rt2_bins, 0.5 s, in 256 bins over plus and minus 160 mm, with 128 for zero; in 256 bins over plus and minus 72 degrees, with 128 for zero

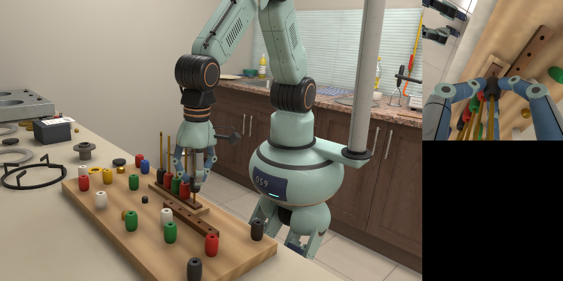R 447 73 116, -2 -2 -100, 100 0 -2, 22, tips 0 -19 146, 16 9 146, -18 11 146. Base. Camera 909 625 450, -64 -70 -31, -74 67 4

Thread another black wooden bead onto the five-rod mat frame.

0 130 129 185 128 128 128 180 128 118 129 139 134 129 118 134 129 128 128 128
